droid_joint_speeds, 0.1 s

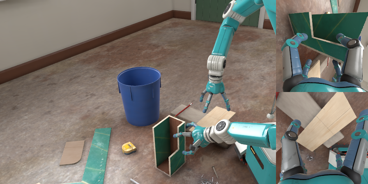R joints 23 67 -51 115 36 -60 -77, 296 -355 189, 0 1 -100, -72 70 1, 126, tips 0 -71 123, 96 0 108, 0 72 123, -93 0 111. L joints 47 -8 -52 44 -46 -16 -71, 472 -149 161, 58 -58 -57, 78 22 58, 95, tips 0 54 124, 54 0 123, 0 -54 123, -54 0 123. Torso joints 14. Camera 631 722 885, 2 -88 -48, -100 3 -9

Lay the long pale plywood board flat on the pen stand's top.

[0.05, -0.28, -0.10, -0.45, -0.09, 0.17, -0.10, 0.00, 0.000, 0.000, 0.000, 0.000, 0.000, 0.000, 0.000, 0.000, 0.000, 0.000, 0.000, 0.000, 0.05, -0.01, -0.08, -0.06, -0.07, -0.02, 0.18, 0.43, 0.000, -0.020, 0.000, -0.026, 0.000, 0.000, 0.000, 0.026, 0.000, 0.026, 0.000, 0.000, 0.001]
